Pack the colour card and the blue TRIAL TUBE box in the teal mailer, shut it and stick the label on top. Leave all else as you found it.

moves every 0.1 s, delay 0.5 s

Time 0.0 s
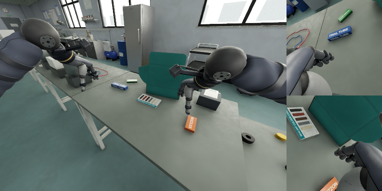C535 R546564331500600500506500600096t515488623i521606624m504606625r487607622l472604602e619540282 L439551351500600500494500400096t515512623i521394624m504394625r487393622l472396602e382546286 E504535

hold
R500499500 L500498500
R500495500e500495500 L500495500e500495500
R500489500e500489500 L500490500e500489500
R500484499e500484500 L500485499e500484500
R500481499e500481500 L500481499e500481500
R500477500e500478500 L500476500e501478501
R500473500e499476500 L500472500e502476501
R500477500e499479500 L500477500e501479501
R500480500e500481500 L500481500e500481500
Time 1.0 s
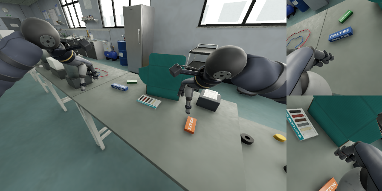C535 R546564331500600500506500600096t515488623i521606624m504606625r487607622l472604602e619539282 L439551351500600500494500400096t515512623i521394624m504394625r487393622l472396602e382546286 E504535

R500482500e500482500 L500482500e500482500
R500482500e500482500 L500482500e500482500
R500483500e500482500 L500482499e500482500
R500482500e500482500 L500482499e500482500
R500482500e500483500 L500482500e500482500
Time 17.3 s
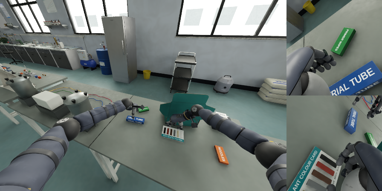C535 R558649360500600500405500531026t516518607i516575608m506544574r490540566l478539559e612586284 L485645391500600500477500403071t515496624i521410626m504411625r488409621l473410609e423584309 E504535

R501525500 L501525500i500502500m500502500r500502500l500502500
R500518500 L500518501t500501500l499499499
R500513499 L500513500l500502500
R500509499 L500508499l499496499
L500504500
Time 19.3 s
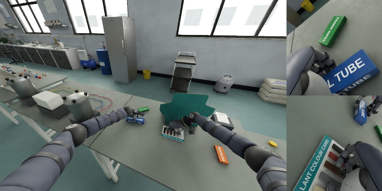C535 R559664360501600500405500531021t517522606i517571607m506543571r490540563l479539557e607593285 L485661391500600500477500403041t516482624i521426625m504426625r488427622l472428609e429592308 E504535

R500461499m500500497l500501498e512480500 L500454497e487479504
R500458497m500500497r500501498l500501498e513480498 L497454493500501500500r500501500e483480502
R499458491 L492457484500503500500e473481497
R499459484m500501498r499501499l500501499 L487461474500505500500
R497462474 L483467463499507500500
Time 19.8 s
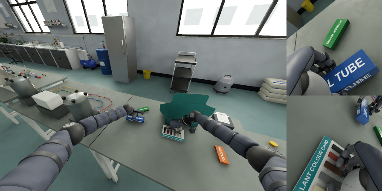C535 R559659360500600500405500531020t517522606i517571607m506544567r490540560l479539554e610589284 L485653391500600500477500403040t516482625i521427626m504427626r488428622l473429609e425586309 E504535

R497465466 L480472456499508500500
R496469461r500501499l500501499 L478477453499509500500
R496471458 L477480452500510500500
R496473457e520484475 L477481451499510500500e460487471
R496474457r500502499e518483475 L477481451499509500500t498491498l500501501e462484469
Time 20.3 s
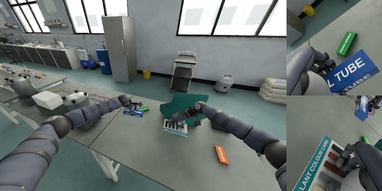C535 R559637355500600500405500531021t517522606i517571607m506544563r490541557l478541552e619580279 L481630382500600501472501404040t516482625i521427626m504427625r487427622l472428609e409578306 E504535

R495475458 L478481452499509500500
R496478463 L481483458499508500500
R498484474 L486487469499506500500
R499491485 L491492482499504500500
L496497493
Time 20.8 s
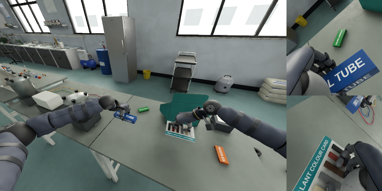C535 R557621333501600501405500531021t517522606i517571607m506545563r490542556l478542551e631571265 L469618358500600501456500410040t516482625i521427626m504427625r487427622l472428609e387571291 E504535

R500500500
hold
hold
E499505
E495524
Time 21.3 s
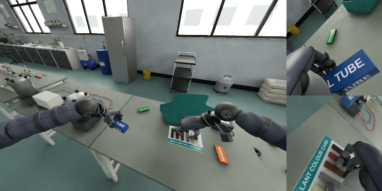C535 R555612319500600500405500531021t517522606i517571607m506545563r490543556l478542551e635568258 L461612341500600500447500415040t515482624i521427626m504427625r487427622l472428610e378567280 E504535

E490549
E486566
E487561
hold
hold
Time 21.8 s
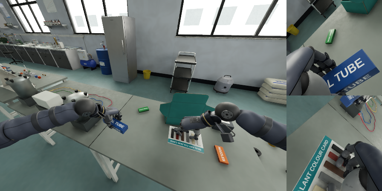C535 R555612319500600500405500531021t517522606i517571607m506545563r490543556l478542551e635567259 L461612341500600500447500415040t515482624i521427626m504427625r487427622l472428610e378567280 E503535

hold
hold
hold
hold
hold
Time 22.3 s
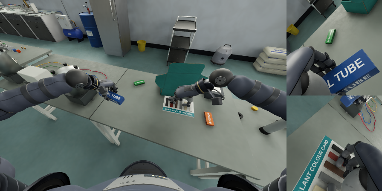C551 R550606325500600500403500526021t517522606i517571607m506545563r490543556l478542551e633562269 L454606341500600500452500412040t515482624i521427626m504427625r487427622l472428610e375561276 E500551

B500500499
B500500496
B500500490
B500500484
B500500478
R501500499 L502499500 B500500473
B500500468
B500500463
